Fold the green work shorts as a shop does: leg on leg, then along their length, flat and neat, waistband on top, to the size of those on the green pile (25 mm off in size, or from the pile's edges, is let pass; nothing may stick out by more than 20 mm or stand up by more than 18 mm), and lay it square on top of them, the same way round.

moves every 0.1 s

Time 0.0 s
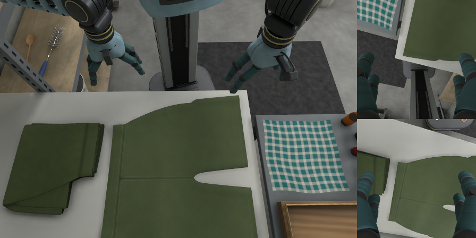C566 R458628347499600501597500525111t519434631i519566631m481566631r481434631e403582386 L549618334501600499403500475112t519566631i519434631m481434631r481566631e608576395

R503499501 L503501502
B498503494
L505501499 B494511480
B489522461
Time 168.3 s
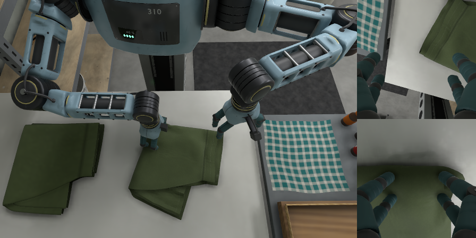C566 R479687321500600500531500595060t518462632i519538632m481540632r481461631e404633333 L542647313510599500404510475099t519558632i519442632m481442632r481557631e601600353

R499484502i500499500m500502500r500501500
R498485499t500504499i500493499m500494499r500507499
R497487495499500500500t500509498i500486498m500486498r500514498
R495490490t500500499i500500499m500502499r500501500
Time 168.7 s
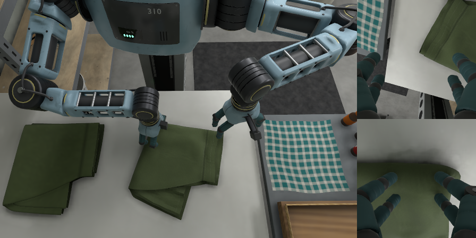C566 R479682320499600499531501595046t518468630i519530631m481533631r481469630e404631332 L542647314510599500404510475099t519558632i519442632m481442632r481557631e601600353

R493492485t500496500i500506500m500503499r500495500 L499500501
R492494483
R492496483m500501500
R494498489
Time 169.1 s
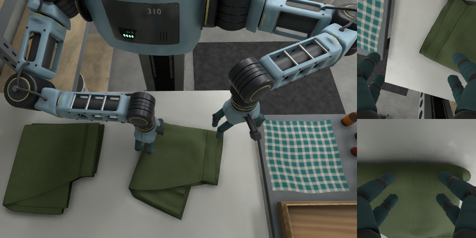C566 R476680314499600499531501595059t518462631i519538631m481538631r481463631e402629332 L541647314510599500404510475099t519558632i519442632m481442632r481557631e601600353

R497499495
hold
hold
hold
R500497499500497501500 L498501500500498500500t500508500i500492500m500492500r500509500
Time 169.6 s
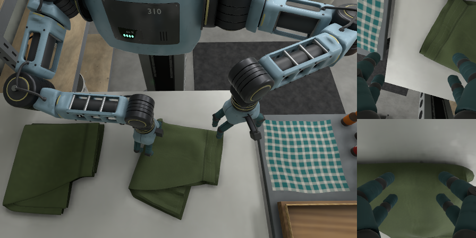C566 R476680313499600499531501595059t518462631i519538631m481538631r481463631e402629332 L542647314510599500404510475100t519558632i519442632m481442632r481558631e601600353

R500494497499493501500 L497503499500495500500
R501492495499490502500 L496505499499493500500t500506499m500494499
R501491494499488502500 L496505498499492501500
R502490493499487502500 L496506498499491501500
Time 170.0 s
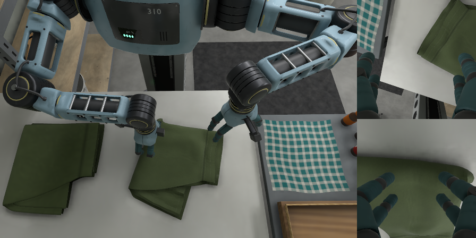C566 R476678311497600498520502598059t518462631i519538631m481538631r481463631e403627330 L540649313510600500406509468112t519566631i519434631m481435631r481566631e600600352

R502490491499486502500 L496506498499490501500m500499500
R502489489498485502500 L495507497499489501500
R503490489498484502500 L494507497499489501500
R503490487498483502500 L494508497499488501500
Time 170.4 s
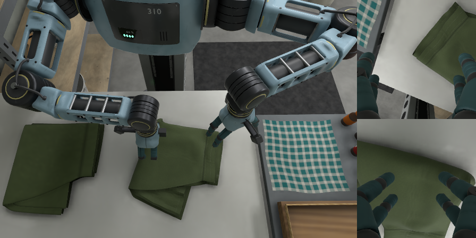C566 R477674307495600496502504600059t518462631i519538631m481538631r481463631e406624329 L539651311508600501411508456112t519566631i519434631m481434631r481566631e600600351

R503491486499482503500 L494509497499487501500
R504492485499481503500 L494509496499486501500
R504493484498480503500 L494509496499486501500
R505495483498480503500 L494510496499486501500
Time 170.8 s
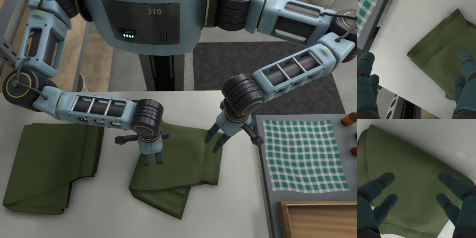C566 R478672302492600494480505598059t518462631i519538631m481538631r481463631e409620327 L537655310507600501419507442112t519566631i519434631m481434631r481566631e599600349

R505496481497479503500 L493510496499486501500
R505498480498479503500 L493510496499485501500
R505500479498478503500 L493510496499485501500
R505501478498478503500 L493510496499485501500
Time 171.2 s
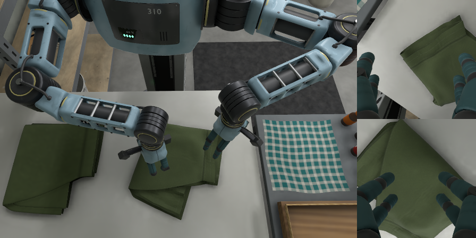C566 R480671294491599490456505590059t518462631i519538631m481538631r481463631e413617326 L535658308506600501430505429112t519566631i519434631m481434631r481566631e598601347

R506502477497478503500 L493510496499485501500
R506503475497479502500 L494510496499485501500
R506503475498479502500 L494510496499485502500
R506505474498479503500 L494510496499485502500
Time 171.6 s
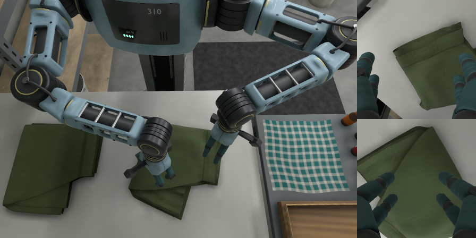C566 R482673286490599486435505576059t518462631i519538631m481538631r481463631e417616326 L533662307504600502443504418112t519566631i519434631m481434631r481566631e596602345

R506505474498479503500 L493510496499485501500
R507507474497480503500 L494510496499486501500e495498493
R506507475497481502500 L494509496499487501500e497499494
R506508475497482502500 L494508496499487501500e498500495
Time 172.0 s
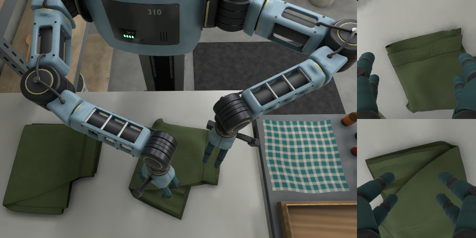C566 R484675276490598482419503559059t518462631i519538631m481538631r481463631e423615326 L531665305502600502457502410112t519566631i519434631m481434631r481566631e595602343

R506508475498482502500 L494508497499488501500e496501494
R506509477498483502500 L495508497499488501500
R506510478498484502500 L495507497499489501500
R505510479498486502500 L495506498499490501500
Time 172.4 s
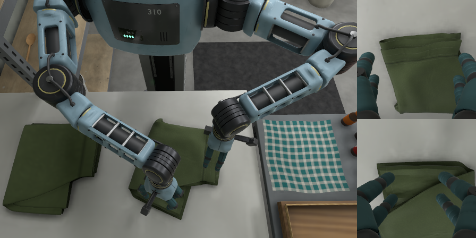C566 R486678268492597479409501541059t518462631i519538631m481538631r481463631e429616326 L530668304501600501470501405112t519566631i519434631m481434631r481566631e594602341

R505510480498487501500 L495506498499491501500
R504509482498488501500 L496505498499492500500
R504508485499490501500 L497504498499493500500
R502505491499493501500 L497503499499495500500
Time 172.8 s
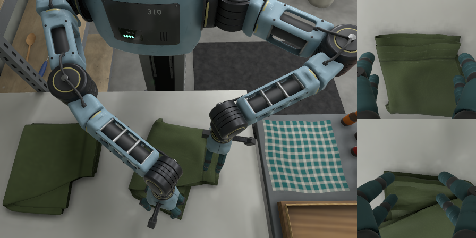C566 R487682261493597477404500529059t518462631i519538631m481538631r481463631e437617328 L528670303501600500479500402112t519566631i519434631m481434631r481566631e593603340

R501502496 L498501501
hold
hold
hold
hold
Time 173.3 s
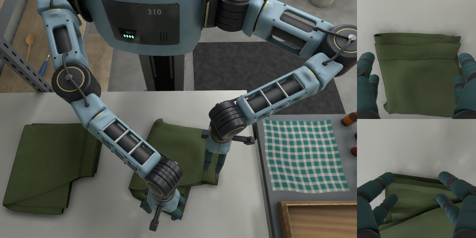C566 R488682260493597476404500527059t518462631i519538631m481538631r481463631e439617328 L528670303500600500481500402112t519566631i519434631m481434631r481566631e593603340

hold
hold
R498499502
hold
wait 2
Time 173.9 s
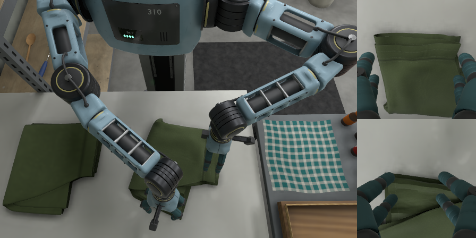C566 R488682261493597476404500527059t518462631i519538631m481538631r481463631e438617328 L528670303500600500481500402112t519566631i519434631m481434631r481566631e593603340

R499500502 L499503501500500502500
R499501502 L498507501501500503500
R499502502 L497511501501500505500
R499503501 L496513501501500505500
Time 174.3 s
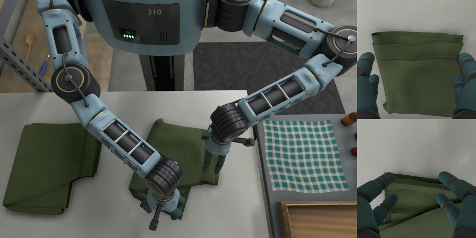C566 R488682261493597476404500527059t518462631i519538631m481538631r481463631e438617328 L528673303497600501481500402112t519566631i519434631m481434631r481566631e594604341

R499504501 L496514501501500506500
R499504502 L496515502501500507500
R499504502 L496516502501500508500
R499504502 L496516502501500508500
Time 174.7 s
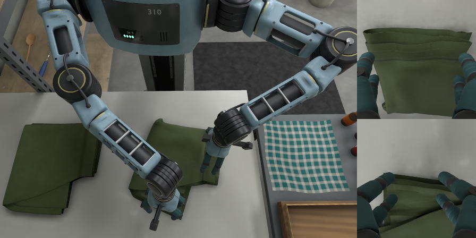C566 R488684261493597476404500527059t518462631i519538631m481538631r481463631e439618329 L526678303489599503481501402112t519566631i519434631m481434631r481566631e595606342

R499505502 L496516501501500509500
R499505502 L497515501501500509500
R498505501 L498514501501500508500
R498505501 L499513501501500507500
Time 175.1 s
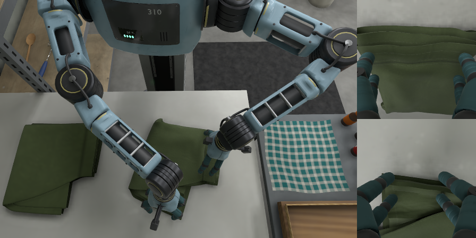C566 R488686261493597476404500527059t518462631i519538631m481538631r481463631e439619329 L525684303479598505480501402112t519566631i519434631m481434631r481566631e596608344

R499505501 L499512501500500505500
R499505502 L499511501
R499505502 L499509501
R499504502 L499508502
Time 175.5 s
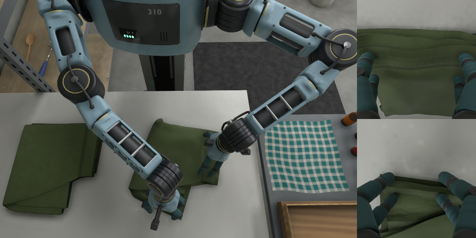C566 R488688261493597476404500527059t518462631i519538631m481538631r481463631e440620329 L525687303476597505480500402112t519566631i519434631m481434631r481566631e596609344

R499504502 L499507501
R499503502 L499506501
R499503502 L499504501
R498503501 L499503501
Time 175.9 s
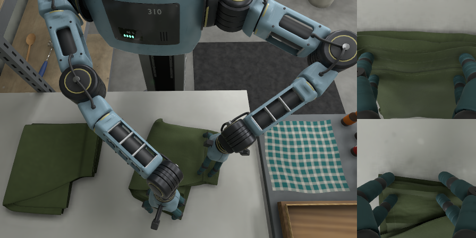C566 R488689261493597476404500527059t518462631i519538631m481538631r481463631e441620330 L525689303476597505480500402112t519566631i519433631m481434631r481566631e596610344

R498502501500500499500 Lt500500501i500501500
hold
Rr500499501 Lt500499501
Li500501500
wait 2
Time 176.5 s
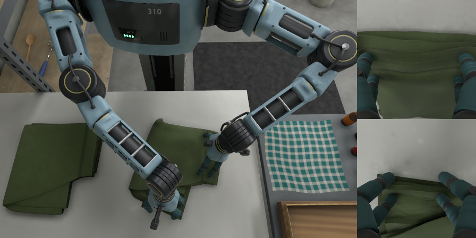C566 R488690261494597476404500527059t518462631i519538631m481538631r481462631e441621330 L525689303476597505481500402112t519567631i519433630m481434631r481566631e596610344

R499501500 Lt499498500
R499502500m500499500r500499500 Li500502501
R500503501
R500504501
L500502500
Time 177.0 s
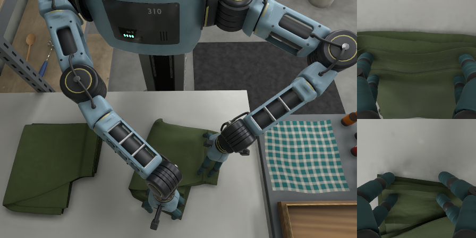C566 R488690261493597476404500527059t518462631i519538631m481538631r481462631e441621330 L525689303476597505481500402112t518566631i519433631m481434631r481566631e596610344

L500502499t501499501
L501502498501501500500i500503501
L501501498
L502501497500502500500
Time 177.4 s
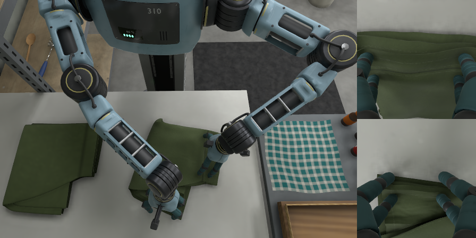C566 R488690261493597476404500527059t518462631i519538631m481538631r481462631e442621330 L525689303476597505480500402112t518566631i519433631m481434631r481566631e595610343

Rr500498500 L502502497500502500500t501499500
L502502496500502500500
L502502496501502500500
L502501496500502500500
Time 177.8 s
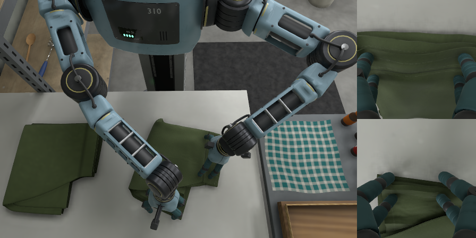C566 R488690261493597476404500527059t518462631i519538631m481538631r481462631e442621330 L526689301476597505478500402112t518565631i519433631m481434631r481566631e595610343

L502502496500502500500i500503502
Rm500498501 L502502496500502500500
L502502495i500504502
L502501496501502500500t501500500
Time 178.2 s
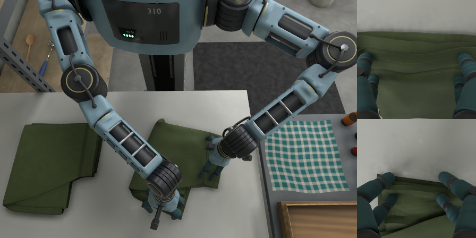C566 R488690261493597476404500527059t518462631i519538631m481538631r481462631e442621330 L527689300476597506476500403112t519565631i519433631m481434631r481566631e595610342

L502502496t501501500
Rr500498500 L501502497
L501502497500501500500i500505501
hold
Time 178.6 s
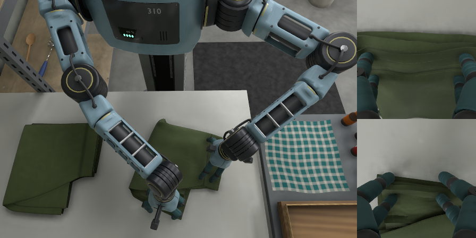C566 R488690261493597476404500527059t518462631i519538631m481538631r481462631e442621330 L527689299476597507474500403112t519566631i519434631m481434631r481566631e595610342

hold
hold
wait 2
R499499501 Lt500499500i500503502
R499494501
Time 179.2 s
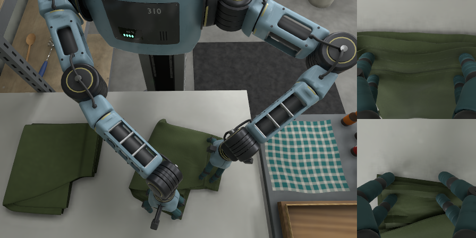C566 R488690261493597476404500527059t518462631i519538631m481538631r481462631e442621330 L527689299476597507474500403112t519566631i519434631m481434631r481566631e594610342

R499488502
R500483502
R499482503m500501500r500501500
R499484503 Li500504501
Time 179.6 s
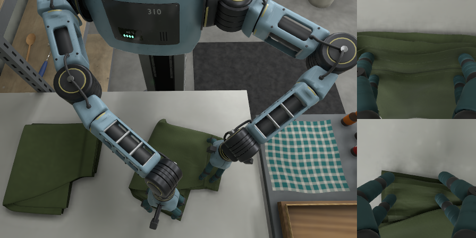C566 R488685261494597476404500527059t518462631i519538631m481537632r481461631e438619329 L527689298476597507474500403112t518566631i519434631m481434631r481566631e595610342

R499489502
hold
hold
hold
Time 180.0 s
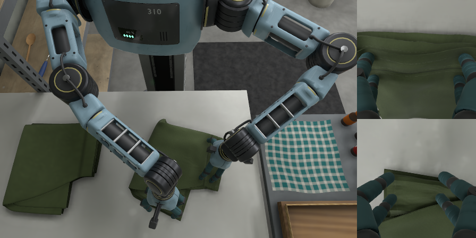C566 R488683262494597476404500527059t518462631i519538631m481538631r481461631e437617328 L527689298476597507474500403112t518566631i519434631m481434631r481566631e595610342

R499497508t500506500i500494500m500494499r500506500
R499494515501500500500t500512500i500488500m500488499r500512500
R499491522t500512500i500488500m500488500r500512500
R499490526502500500500t500512500i500488500m500488500r500512500 Lt501500501
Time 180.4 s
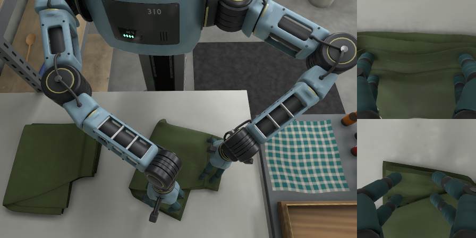C566 R488681266494597477404500527037t518474631i519528631m481527631r481472631e433617327 L527689298476597507474500403112t518566631i519434631m481434631r481566631e595610342

R499489530502500500500t500501500i500498500m500499500r500502500
R499489533503500500500t500508498i500486497m500487497r500513497
R499490536503500500500t500504500i500495500m500495500r500505500 Lt501500500
R499490539503500500500i500496500r500504500
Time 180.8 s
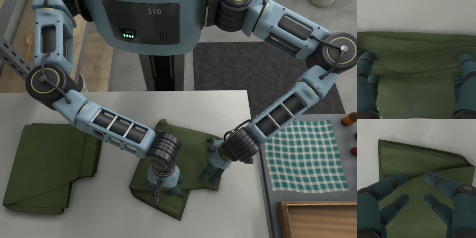C566 R488677277494598479404500527021t518481630i519518630m481518630r481481630e426615326 L527689298476597507474500403112t519566632i519434631m481434631r481566631e595610342

R500492541503500500500t500508498i500488496m500488496r500512496
R500493543504500499500t501500500i500499500m500500501r500500501
R500495544504500499500t500498501i500503501r500498501 Li500503501
R500497545504499499500i500506502m500506502
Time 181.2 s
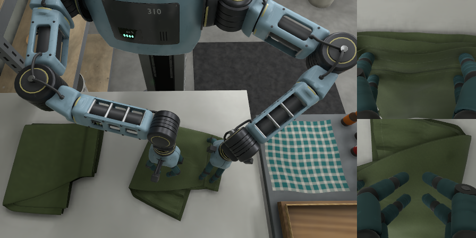C566 R489675291495598482404500527019t519482631i519517630m481517631r481483631e420615325 L527689298476597507474500403112t519566631i519434631m481434631r481566631e595610342

R500499545504499500500
R501501545504500500500
R501502544504500500500
R501503543504500500500e497510502 Lt501499500
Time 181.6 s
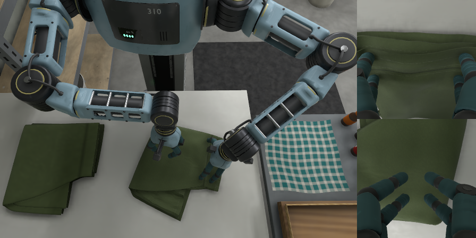C566 R490675306496599485404500526021t518481631i519519631m481519631r481481631e417616326 L527689298476597507474500403112t519566631i519434631m481434631r481566631e595610342

R501504541
R501505539503500499500
R502505535503500499500 Lt501499500
R502506532 Li500503502
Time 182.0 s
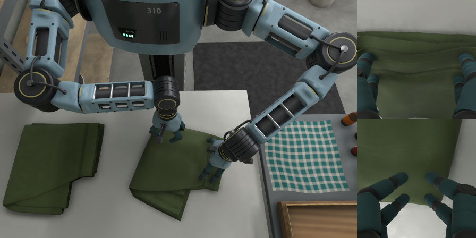C566 R491677319497599488403500526021t518481631i519519631m481519631r481481631e417619326 L527689298476597507474500403112t519566631i519434631m481434631r481566631e594610342

R501506528503499500500 Lt501499500
R501505525
R500503517
hold
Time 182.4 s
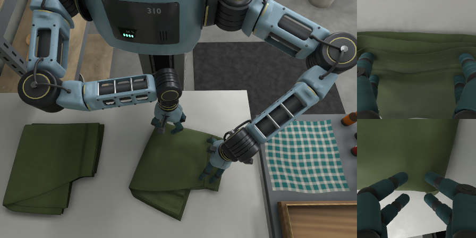C566 R492679326497599490403499525021t518481631i519519631m481519631r481481631e418620327 L527689298476597507474500404112t519566631i519434632m481434631r481566631e594610342

Li500503501
Lt500499500
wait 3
Lt500500501
R500500500
Lt501499501
Li500503500
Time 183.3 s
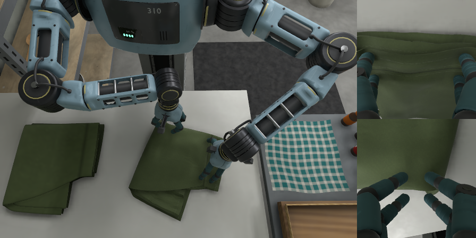C566 R492679326497599490403499525021t518481631i519519631m481519631r481481631e418621327 L527689298476597507474500403112t518566631i519434631m481434631r481566631e594610342

hold
hold
R499501500
R498503499
R498505498
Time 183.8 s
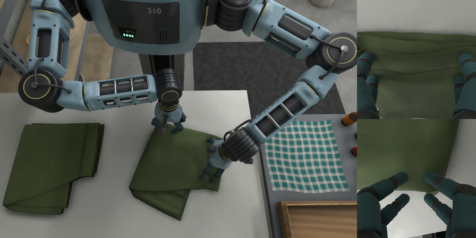C566 R492679326497599490403499525021t518481631i519519631m481519631r481481631e418621327 L527689298476597506474500403112t519566631i519434630m481434631r481566631e594610342

R498506498 Li500503502
R498506498500500499500
R498506499
R498506499
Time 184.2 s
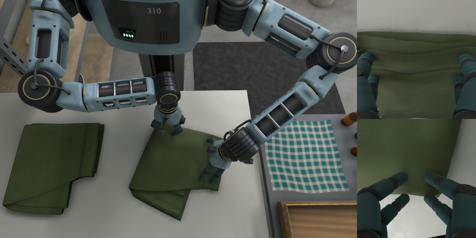C566 R492681325498600490403500525021t518481631i519519631m481519631r481481631e417622327 L527689298476597507474500403112t519566631i519434631m481434631r481566631e594610342

R499506500
R499506500
R499506500
R499506500
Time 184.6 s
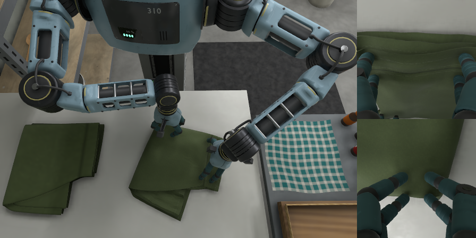C566 R491684325498600490403500525021t518481631i519519631m481519631r481481631e417622327 L527689298476597507474500403112t519566631i519434631m481434631r481566631e594610342

R499506500
R500506501
R500506501
R500506501
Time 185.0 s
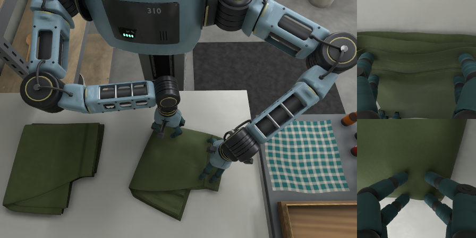C566 R491686325498600491403500525021t518481631i519519631m481519631r481481631e417623327 L527689298476597507474500403112t519566631i519434631m481434631r481566631e594610342

R499506501
R499506501
R499506500
R499506500
